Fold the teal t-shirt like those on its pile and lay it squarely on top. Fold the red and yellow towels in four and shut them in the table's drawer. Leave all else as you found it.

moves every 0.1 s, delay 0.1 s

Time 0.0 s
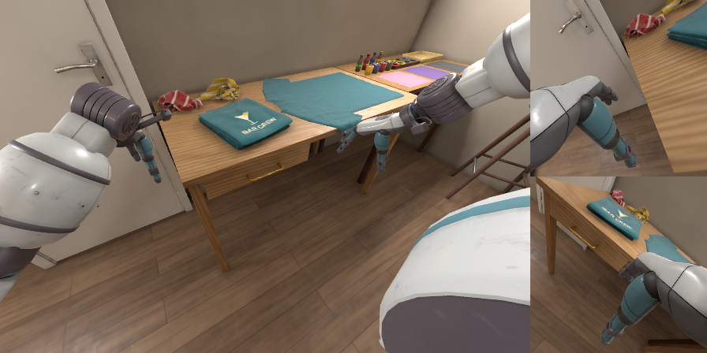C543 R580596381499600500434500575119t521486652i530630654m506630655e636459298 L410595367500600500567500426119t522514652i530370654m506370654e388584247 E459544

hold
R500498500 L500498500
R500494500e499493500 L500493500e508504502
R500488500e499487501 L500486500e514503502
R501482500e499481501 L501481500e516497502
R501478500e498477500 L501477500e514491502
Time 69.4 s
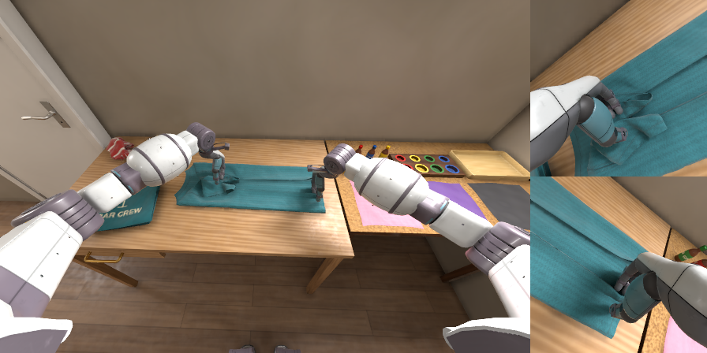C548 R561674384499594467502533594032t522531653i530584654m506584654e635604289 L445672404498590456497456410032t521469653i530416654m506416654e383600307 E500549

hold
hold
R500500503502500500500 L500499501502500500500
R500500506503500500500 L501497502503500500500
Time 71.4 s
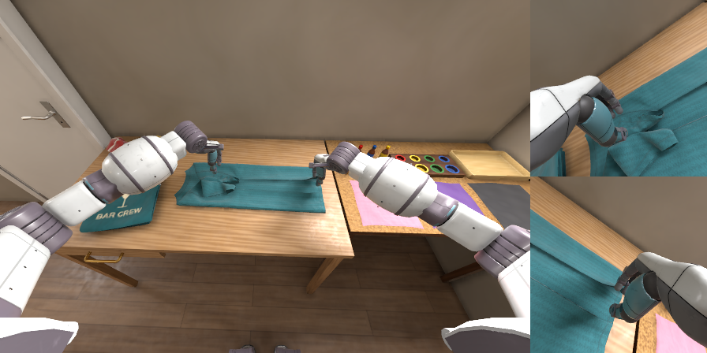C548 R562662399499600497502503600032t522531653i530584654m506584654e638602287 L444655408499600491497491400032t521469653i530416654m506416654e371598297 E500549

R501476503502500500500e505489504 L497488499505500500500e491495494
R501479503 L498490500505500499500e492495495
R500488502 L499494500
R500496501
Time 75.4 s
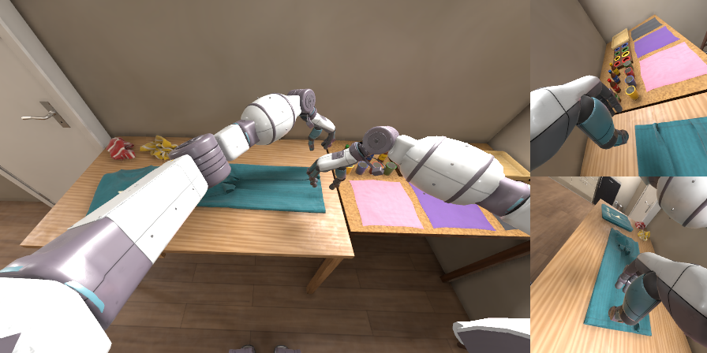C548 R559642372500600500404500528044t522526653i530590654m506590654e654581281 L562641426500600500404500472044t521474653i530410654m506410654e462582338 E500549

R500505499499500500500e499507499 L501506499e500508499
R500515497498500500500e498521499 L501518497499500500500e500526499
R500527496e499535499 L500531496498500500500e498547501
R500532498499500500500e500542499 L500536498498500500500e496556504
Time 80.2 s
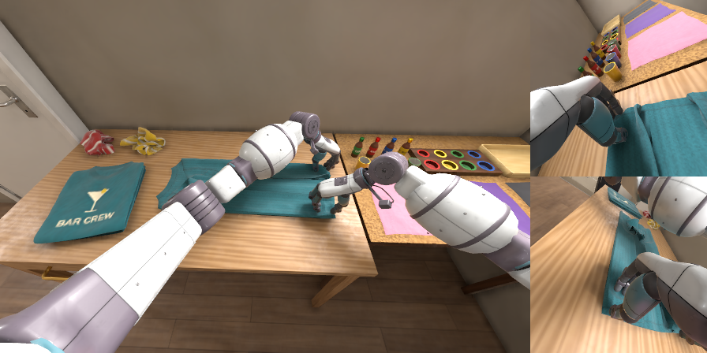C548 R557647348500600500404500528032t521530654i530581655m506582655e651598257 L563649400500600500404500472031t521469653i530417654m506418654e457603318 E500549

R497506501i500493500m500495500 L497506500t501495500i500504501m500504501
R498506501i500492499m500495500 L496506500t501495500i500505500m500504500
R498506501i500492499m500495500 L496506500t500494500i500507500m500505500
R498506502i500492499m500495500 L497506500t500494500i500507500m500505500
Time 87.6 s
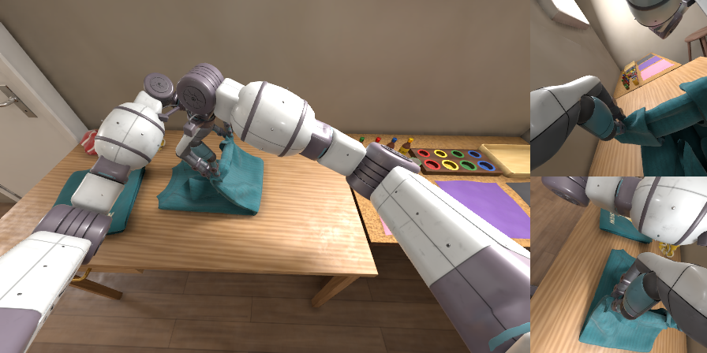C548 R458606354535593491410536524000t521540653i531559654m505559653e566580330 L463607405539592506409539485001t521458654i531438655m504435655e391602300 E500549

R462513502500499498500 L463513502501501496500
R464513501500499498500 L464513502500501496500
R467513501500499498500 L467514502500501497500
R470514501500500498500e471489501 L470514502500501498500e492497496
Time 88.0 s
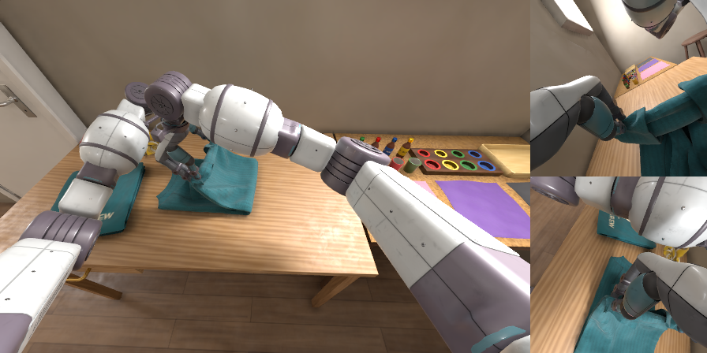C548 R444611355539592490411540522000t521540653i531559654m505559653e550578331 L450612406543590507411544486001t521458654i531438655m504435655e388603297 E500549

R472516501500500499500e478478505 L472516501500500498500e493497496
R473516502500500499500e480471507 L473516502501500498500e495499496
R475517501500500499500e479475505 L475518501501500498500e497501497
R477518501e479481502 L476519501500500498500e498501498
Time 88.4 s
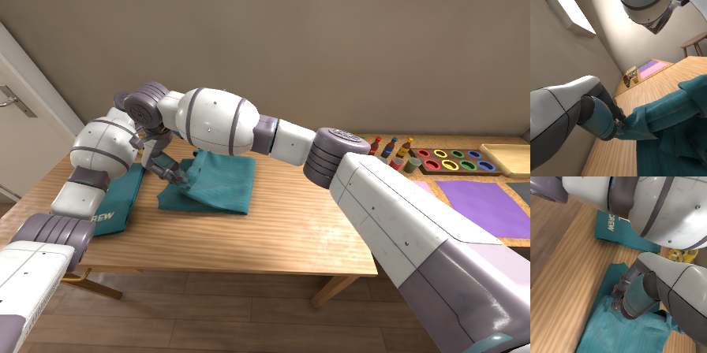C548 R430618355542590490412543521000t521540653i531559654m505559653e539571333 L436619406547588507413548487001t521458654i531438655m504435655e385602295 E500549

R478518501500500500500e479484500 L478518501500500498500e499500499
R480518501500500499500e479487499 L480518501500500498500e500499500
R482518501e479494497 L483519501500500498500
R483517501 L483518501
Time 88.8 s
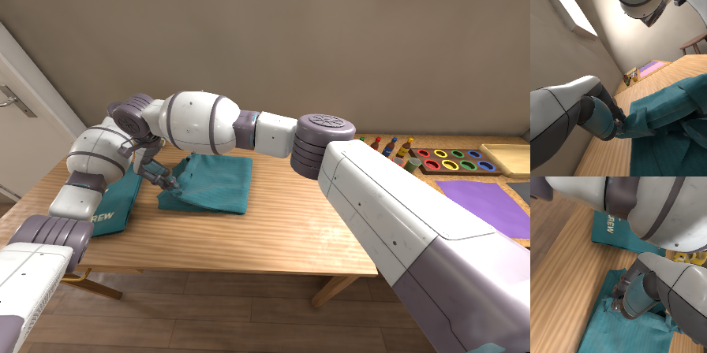C548 R421625356544589489413545521000t521540653i531559654m505559653e529564333 L427626407551586507415551488001t521458654i531438655m504435655e385603295 E500549

R485517500500500500500 L485517501501500499500
R487516500500500499500 L487516500501500499500
R488514500 L489514500500500499500
R490512500 L490512501500500499500
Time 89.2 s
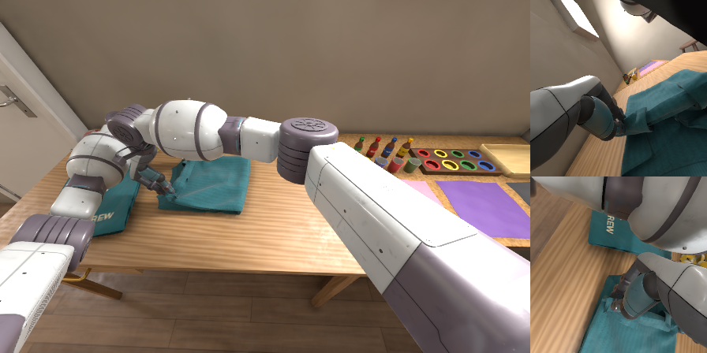C548 R415632356545589489414546521000t521540653i531559654m505559653e521565330 L421633407553585508416553488001t521458654i531438655m504435655e385602295 E500549

R494508500500500500500 L494507501
L498503500
hold
hold
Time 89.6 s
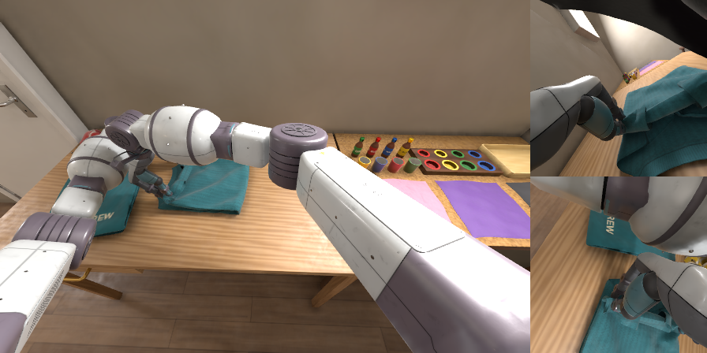C548 R412636356546588489414547521000t521540653i531559654m505559653e518567329 L418637407554584508417554488001t521458654i531438655m504435655e386602296 E500549

hold
hold
R500503500 L498504501
R499507500 L496507501
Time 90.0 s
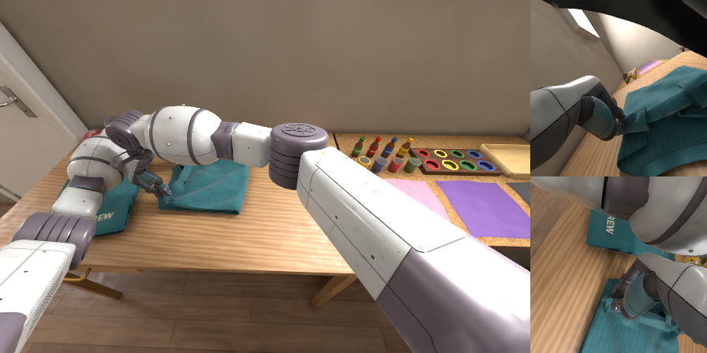C548 R412636356545588489414547521000t521540653i531559654m505559653e518567329 L418637407553584508417554488001t521458654i531438655m504435655e386602296 E500549

R499510500 L495510501
R498510499 L495510501
R498510499 L495510500
R498509499 L496508500
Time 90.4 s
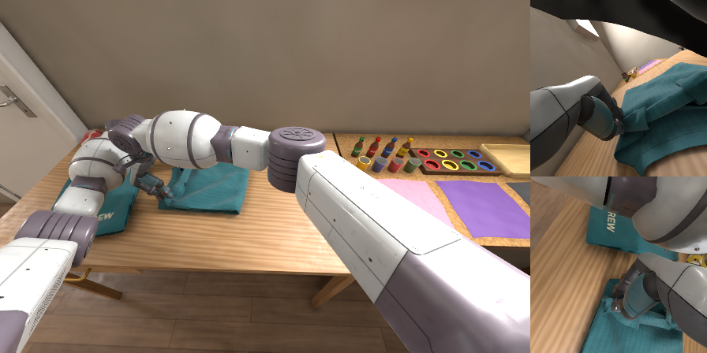C548 R412640356546588489414547521000t521540653i531559654m505559653e517568328 L416641407554584508417554488001t521458654i531438655m504435655e387602297 E500549

L497505500
hold
hold
hold
hold
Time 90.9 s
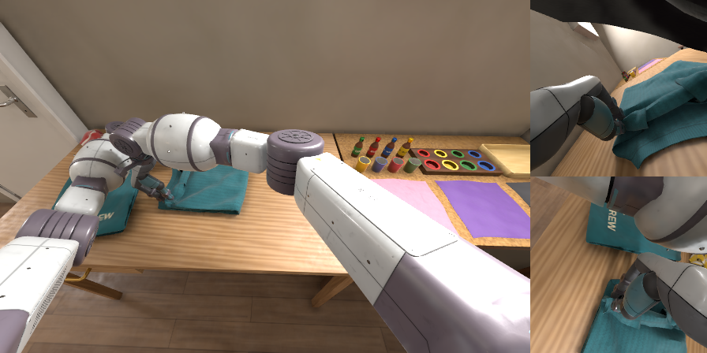C548 R411641356545588489414547521000t521540653i531559654m505559653e516570327 L415642407553584508417554488001t521458654i531438655m504435655e387601298 E500549

hold
R500500500500500501500t503529489i498483492m502494496 L499500501500500501500t504468488i498520491m502510495
R499500500501500502500t502516495i499498498m501505499 L499500501500500502500t503481493i499505497m502500497
R498500500501500503500t501499499i500516501m500517501 L498499501499500504500t501501498i500487500m501487499
R497500500501500504500t501490501i501523502m500521502 L498500500499500505500t501512500i501479500m500484500
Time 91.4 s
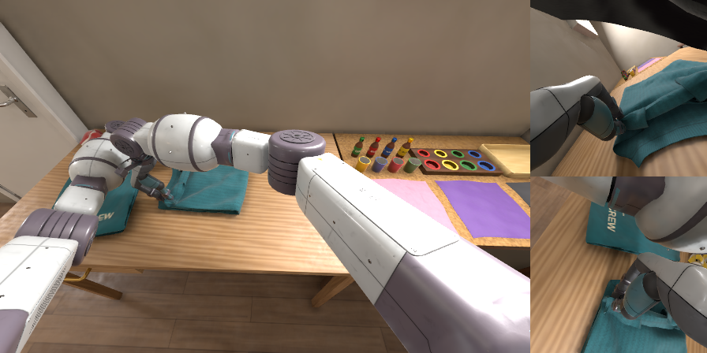C548 R411641356544589489413546521000t521540653i529560654m506560653e517570328 L415642407552585508416553488002t520458654i529437655m505434655e387601298 E500549

R497500500501500505500t500487501i500520500m500517500 L497499500499500505500t501515500i500479499m500483500
R497500500501500505500i500514499m500513500 L497500500500500505500
R497499500501500505500t500497500i500505499m500506500e508500502 L497499501500500505500t500504500i500495500m500495500
R497499500501500505500 L497499501499500505500i500500501
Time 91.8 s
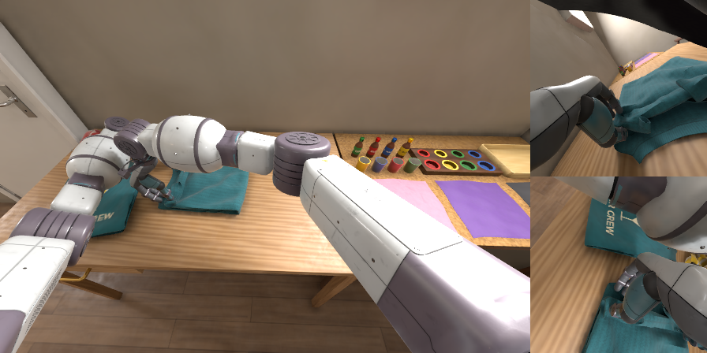C548 R409641356538592491411539522033t521530653i530585654m506584654e520572328 L413643408545589507412546487035t521470653i530414654m506414654e386600298 E500549

R498500500501500505500 L497499500499500505500i500501500m500501500
R498501500501500504500 L497500500499500505500m500501500
R497500500501500504500 L498499501500500504500t500499500
L498498501500500503500
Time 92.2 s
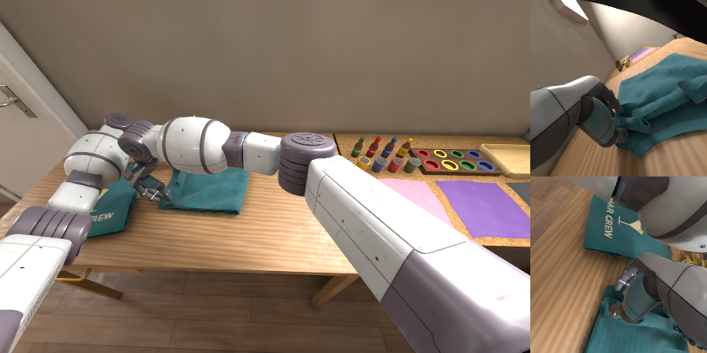C548 R408641356532594492408533522034t521531653i530585654m506585654e523572329 L412643408539592505409539487035t521470653i530415654m506414654e385599298 E500549

R500501500500500502500 L499500500500500502500t500498500i500501500
Lt500495499i500503499m500501499
R500500500 L500500500t501493498i500505499m500502499
Lt500494499m500502500
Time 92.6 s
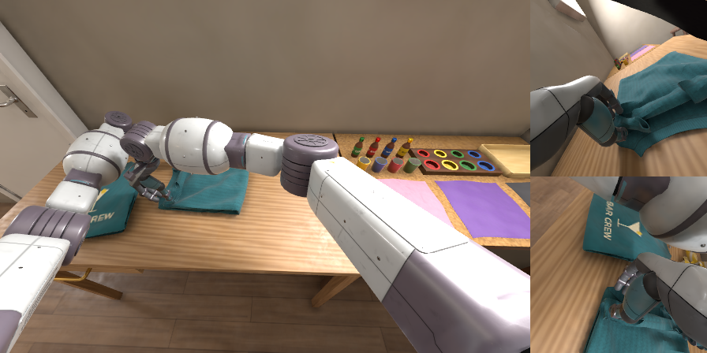C548 R408642356530595493407531522034t522531653i530585654m506585654e525573329 L411643408537593505408537487030t522467653i530416654m506415654e384598298 E500549

Lt500498500i500502500
hold
Lm500501500
Lt500501501i500499501
Lt500502501
hold
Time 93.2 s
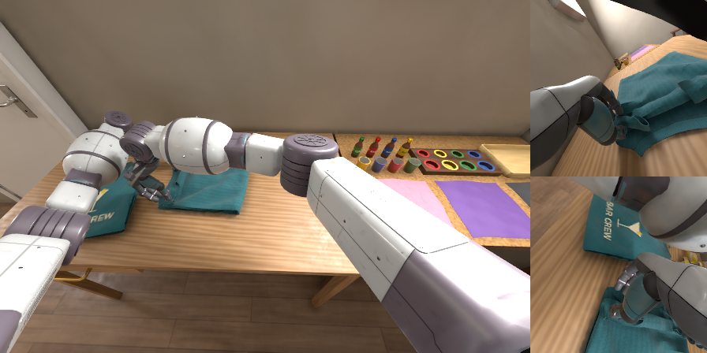C548 R408641356530595493407531522034t522531653i530585654m506585654e525573329 L411643408537593505408537487025t522464652i530419654m506417654e384598298 E500549

Lm500501500
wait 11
Lt500501500
hold
hold
hold
hold
hold
hold
hold
R496500500500500501500 L497500500499500502500
R492501500501500502500 L493500501499500503500
R489501500501500504500 L490500501499500504500
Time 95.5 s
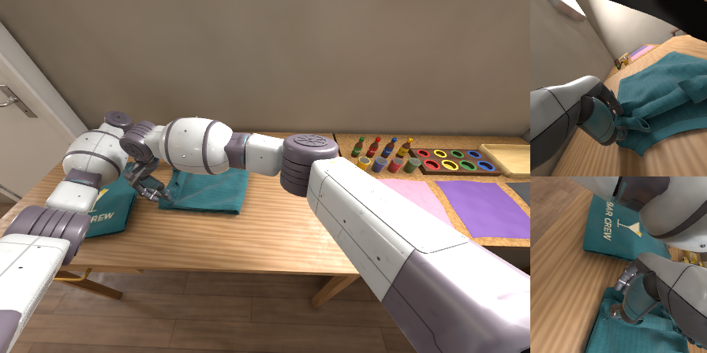C548 R407641356529595493407530522034t522531653i530585654m506585654e524573329 L411643408536593505408536487027t521466653i530418654m506418654e384598298 E500549

R488501501501500505500 L489501500500500505500
R489500501501500505500 L489501500499500506500
R489500500502500505500 L488500501499500506500t500503500i500497500m500497500
R491500499502500506500 L489499501499500507500
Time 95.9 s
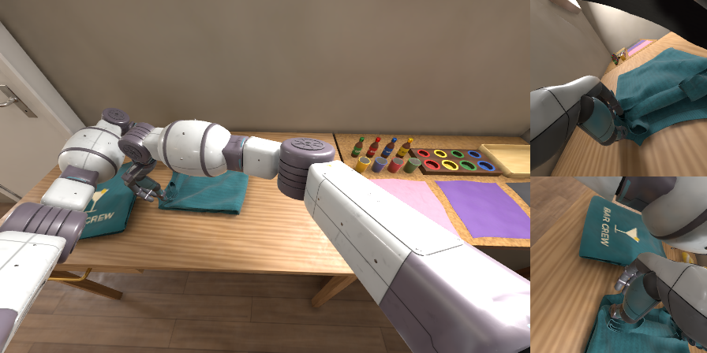C548 R402642357524597494406524522034t522531653i530585654m506585654e523575328 L406643408530595504406530486027t521466653i530418654m506418654e383596298 E500549

R492500499502500507500 L489500500499500507500
R495500500502500507500 L492500500499500507500
R497500500502500507500 L494500500499500507500
R499500500501502507500 L498499500499499508500
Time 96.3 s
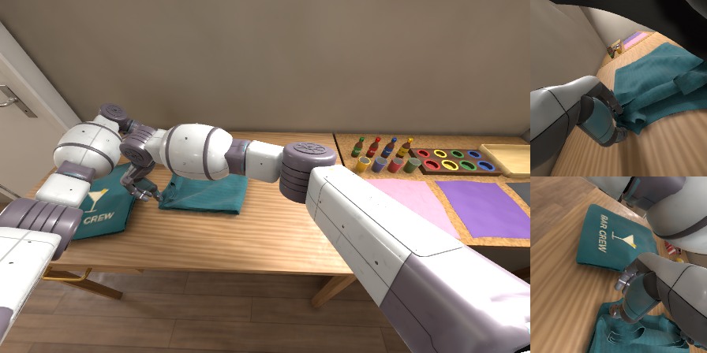C548 R398642356515599497404515523034t522531653i530585654m506585654e525578327 L402643408521598503403521486033t521469653i530415655m506415654e381593299 E500549

R501498499501503506500e513504502 L500497500499499507500e492496497
R504493498501505504500 L501493500499498506500
R507487499501507503500 L500488500499497504500
R510481498501507503500 L502482500500497504500
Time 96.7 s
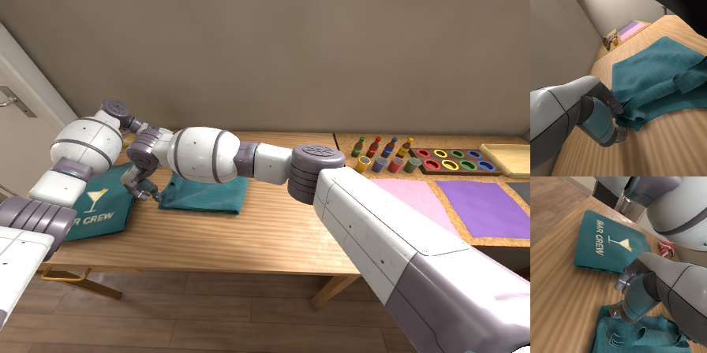C548 R398641356507600498404508526034t522531653i530585654m506585654e530579328 L401642408512599501402512485033t521469653i530415655m506415654e378591298 E500549

R513477497501507502500 L502478499500498504500
R515474497501506502500 L503476499499498504500
R516473496501506502500e521482509 L504475499499498503500
R516474497500505502500e521479510 L504476499499498503500
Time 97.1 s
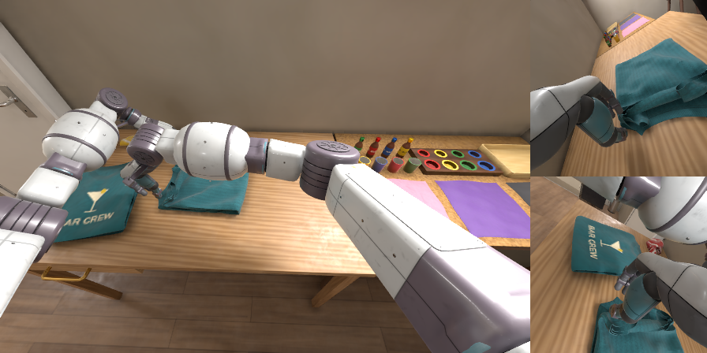C548 R403632355503600499407503537034t522531653i530585654m506585654e538578330 L401633408505600501402505480033t521469653i530415655m506415654e376589297 E500549

R516475497500505501500 L504477499499498503500
R515479496500504501500 L504481499499498502500
R513481498500504501500 L503482500500499502500
R508488499 L502489500500499501500
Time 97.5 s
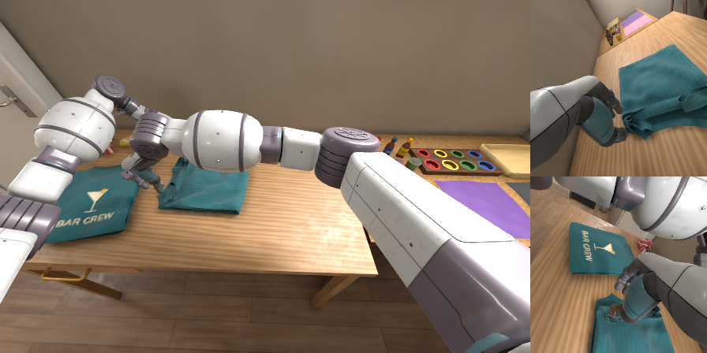C548 R410621353500600500410500543034t522531653i530585654m506585654e547572333 L403624407501600500403500477033t521469653i530415655m506415654e374587297 E500549

L501496500
hold
hold
R500499500 L500499500
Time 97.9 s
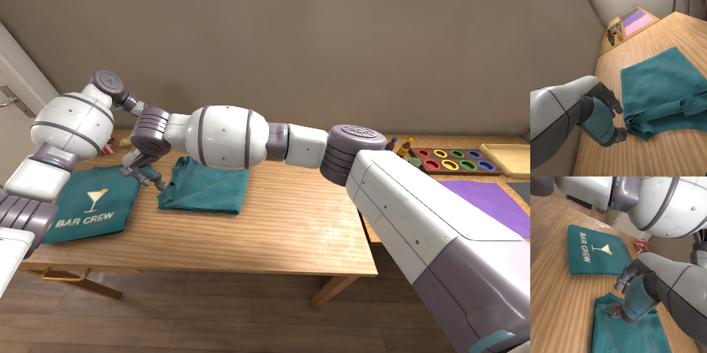C548 R412618353500600500411500545034t522531653i530585654m506585654e549571334 L403621407500600500403499477033t521469653i530415655m506415654e374586297 E500549

R500493500501500500500e499506495 L500492500e503497501
R500483501e496509488 L500481501501500500500e508490501
R499474501501500500500e494504483 L500471502502500500500e512481501
R500468501501500500500e494496482 L500465501e513474501
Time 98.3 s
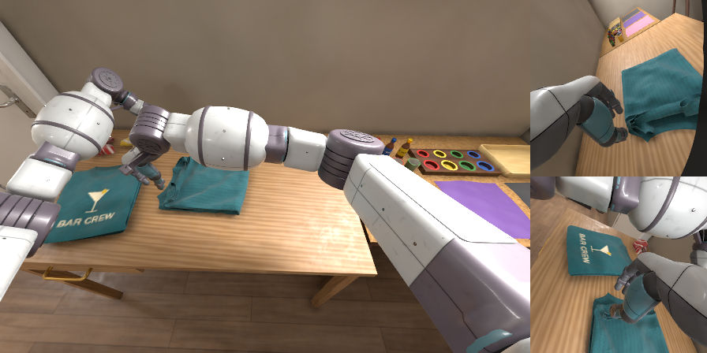C548 R412617354500600500411500545034t522531653i530585654m506585654e548575332 L403620408500600500403500477033t521469653i530415655m506415654e375587298 E500549

R500468500501500500500e494492482 L501466500e513473502
R500472500501500500500e495489484 L500471500500500501500e512473501
R500477500e495486484 L501478501e512474499
R500480500e495485483 L500480500501500500500e512473498
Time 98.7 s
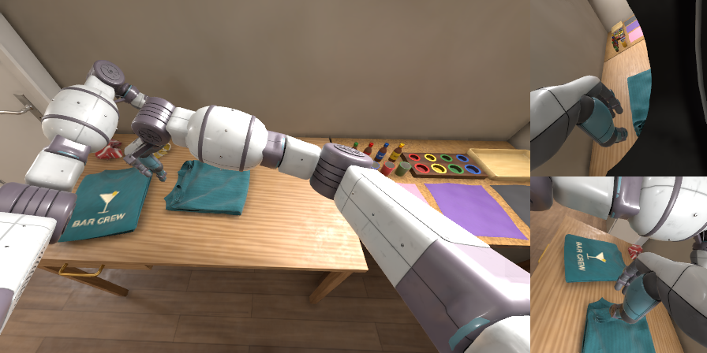C548 R411615361500600502411499545034t522531653i530585654m506585654e545582331 L403617415500600502403500477033t521469653i530415655m506415654e380586305 E500549

R500480500e495484481 L500479500e514471498
R500482499e494486478 L500482499500500500500e517470499
R500488499499500500500e493490475 L500489498498500501500e521470500
R500498498498500500500e492497474 L501501498e522475500
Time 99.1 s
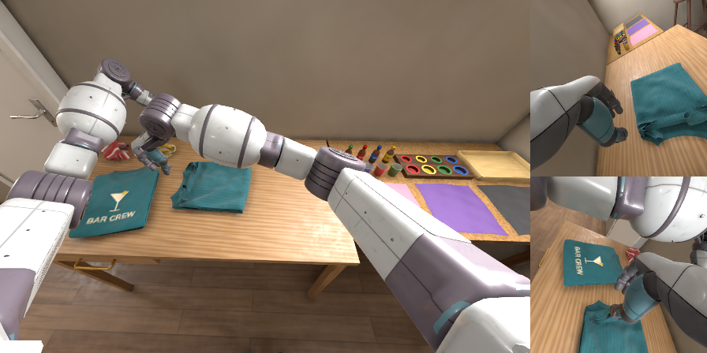C548 R411618371500600502411499545034t522531653i530585654m506585654e543588334 L403619425500600503403501477033t521469653i530415655m506415654e386586314 E500549

R500506498498500500500e493507481 L500511498498500501500e516489500
R500508499e496510491 L500512499
R500506500
hold
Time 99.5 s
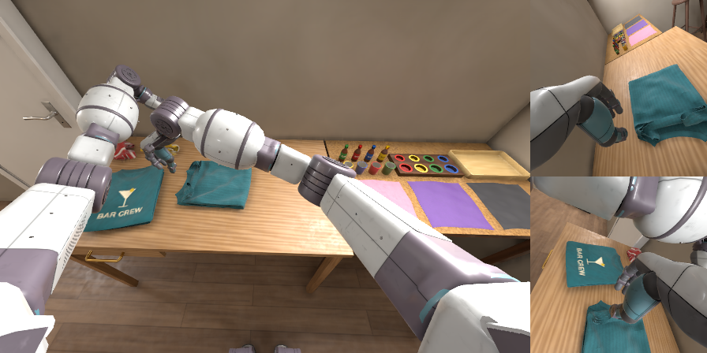C548 R411625377500600499411500545034t522531653i530585654m506585654e540595334 L403628431500600499403500477033t521469653i530415655m506415654e392586322 E500549

L499490502501500500500
hold
B499502499
B499504497
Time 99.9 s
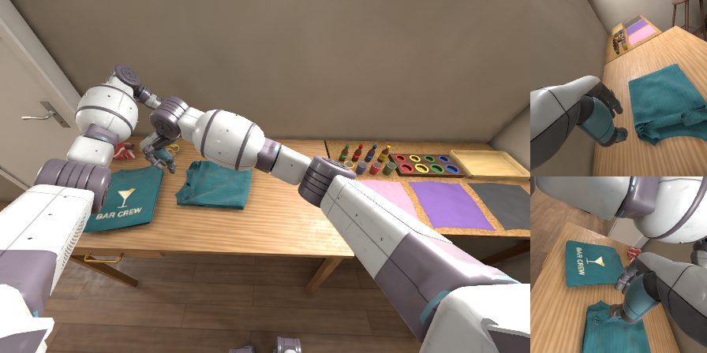C548 R411624377500600500411500545034t522531653i530585654m506585654e541594333 L403627431500600500403500477033t521469653i530415655m506415654e392586322 E500549

B498508494
B497511492
B497514491
B496516489
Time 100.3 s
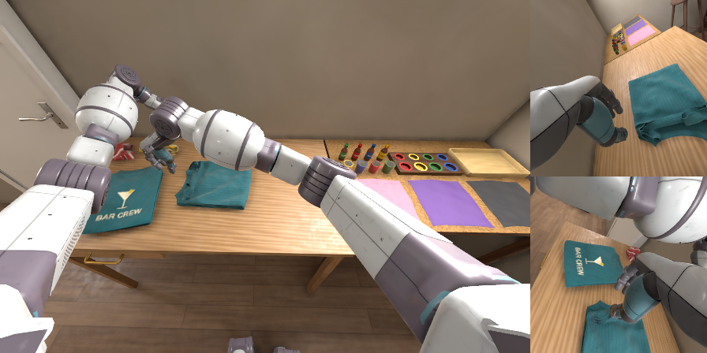C548 R411624377500600500411500545034t522531653i530585654m506585654e540594333 L403627431500600500403499477033t521469653i530415655m506415654e392586321 E500549

B495519487
B494522484
B494524483
B494527481
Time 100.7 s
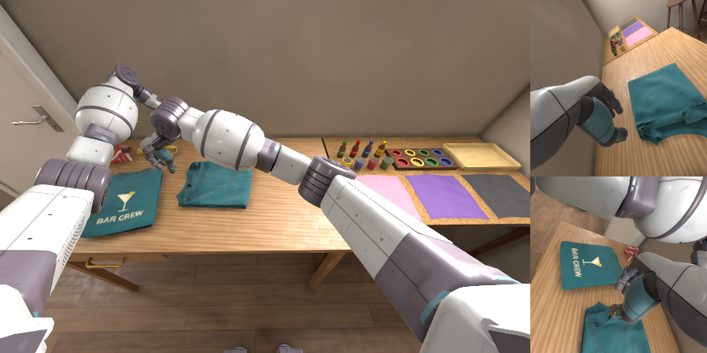C548 R411623377500600500411500545034t522531653i530585654m506585654e540594333 L403626431500600500403499477033t521469653i530415655m506415654e392586322 E500549

B493529480
B492532478
B492533477
B492535476
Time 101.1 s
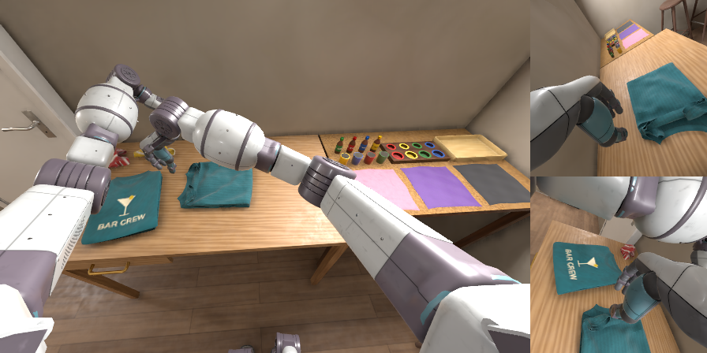C548 R411623377500600500411500545034t522531653i530585654m506585654e540594333 L403626431500600500403499477033t521469653i530415655m506415654e392586321 E500549

B492537475
B491538473
B490539472
B490540472
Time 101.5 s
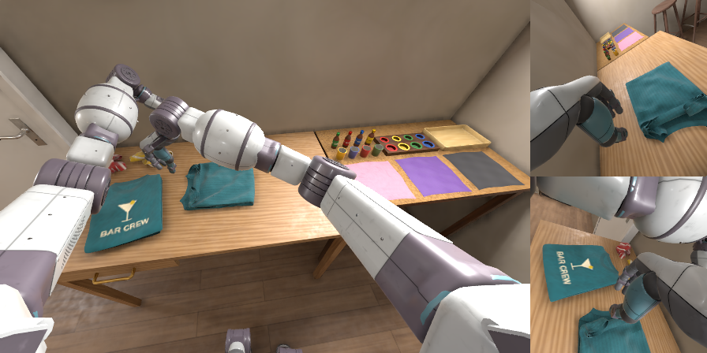C548 R411623377500600500411500545034t522531653i530585654m506585654e540594333 L403626431500600500403499477033t521469653i530415655m506415654e392586322 E500549

L500499499 B490542472
B490542471
B490543470
B491543470
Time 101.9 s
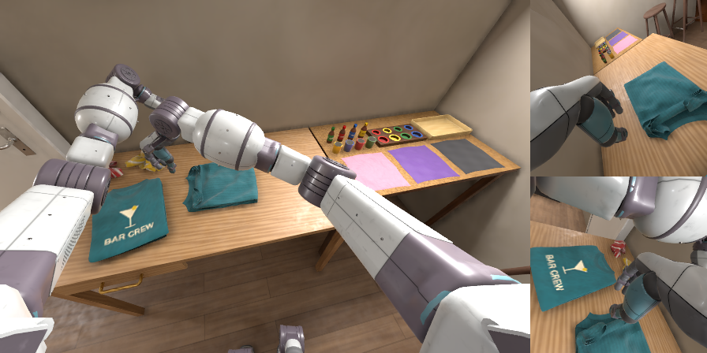C548 R411623377500600500411500545034t522531653i530585654m506585654e540594333 L403626431500600500403499477033t521469653i530415655m506415654e392586322 E500549

B491543471
B490542471
B490541471
B490541471
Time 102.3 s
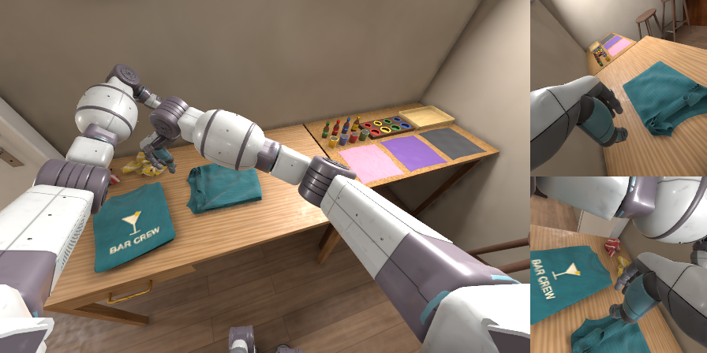C548 R411623377500600500411500545034t522531653i530585654m506585654e541594333 L403626431500600500403500477033t521469653i530415655m506415654e392586321 E500549

B490540472
B491539473
B491538474
B492537475
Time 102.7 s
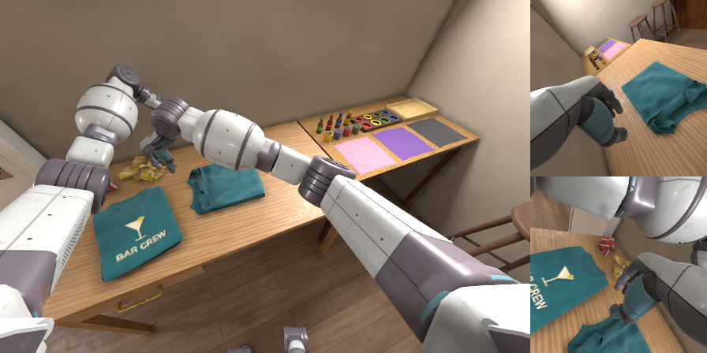C548 R411623377500600500411500545034t522531653i530585654m506585654e541594333 L403626431500600500403500477033t521469653i530415655m506415654e392586322 E500549

B492535476
B492533477
B492530478
B493528480
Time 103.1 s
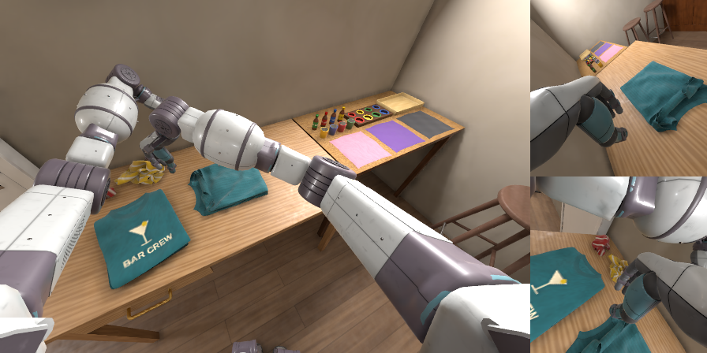C548 R411623377500600500411500545034t522531653i530585654m506585654e541594333 L403626431500600500403500477033t521469653i530415655m506415654e392586321 E500549

B494526482
B494524484
B495521485
B495519487
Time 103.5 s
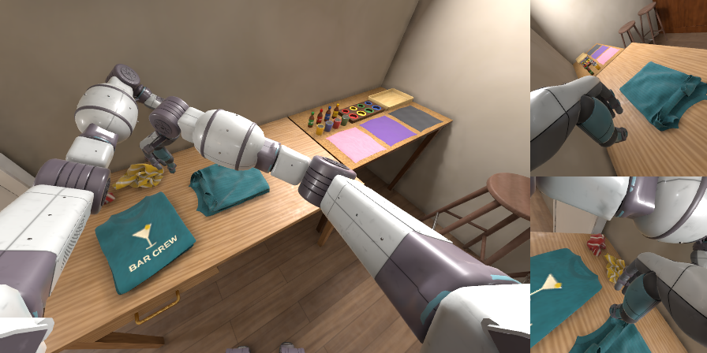C548 R411623377500600500411500545034t522531653i530585654m506585654e540594333 L403626431500600500403500477033t521469653i530415655m506415654e391586322 E500549

B496516489
B497513491
B498509493
B498507495
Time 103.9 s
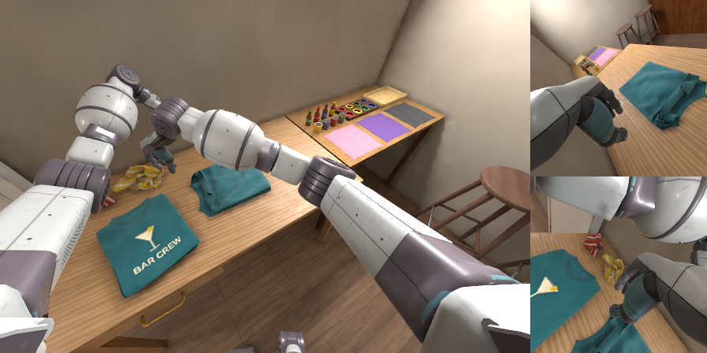C548 R412623377500600500411500545034t522531653i530585654m506585654e541594333 L403626431500600500403500477033t521469653i530415655m506415654e392586322 E500549

hold
hold
hold
hold
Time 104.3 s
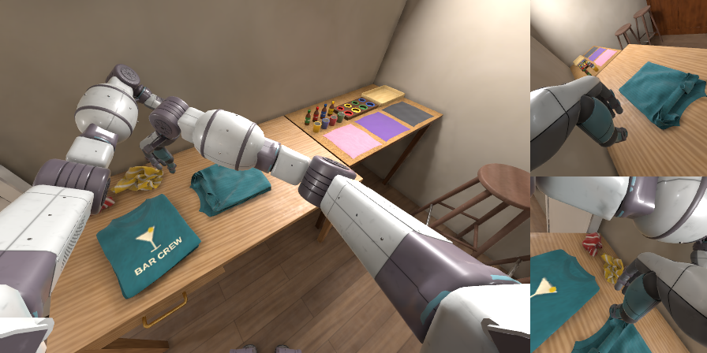C548 R412623377500600500411500545034t522531653i530585654m506585654e541594333 L403626431500600500403500477033t521469653i530415655m506415654e392586321 E500549

hold
hold
hold
hold
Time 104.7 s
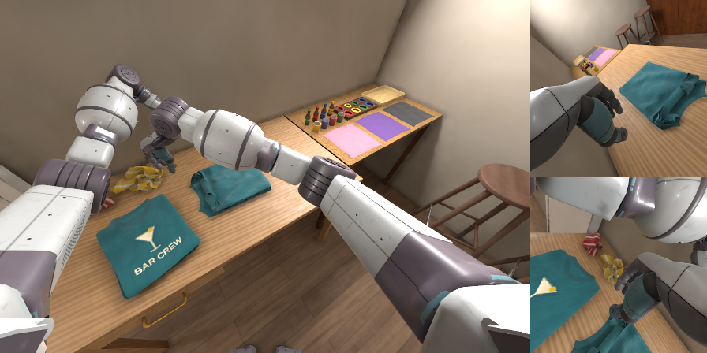C548 R411623377500600500411500545034t522531653i530585654m506585654e540594333 L403626431500600500403500477033t521469653i530415655m506415654e392586321 E500549

hold
R508500501500503500500t500499500i500501500m500502500 L505501501t500501500i500499500m500498500
R517501503500506500500t500495500i500505500m500505500 L510502503500499500500t500505500i500495500m500495500
R523502504500508500500 L514503504500498500500
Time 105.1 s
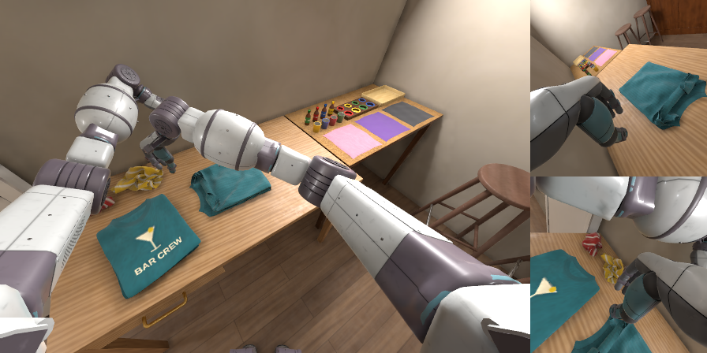C548 R412623377500600500411500546035t522531653i530585654m506586654e542594333 L404626431500600500403500477034t521469653i530415655m506415654e392586322 E500549

R524502504500509500500 L516503505500498500500t500504500
R526502504500510500500 L516504504500498500500
R527503503500511500500 L517505504500498500500
R529504504500512500500 L517505505500498500500
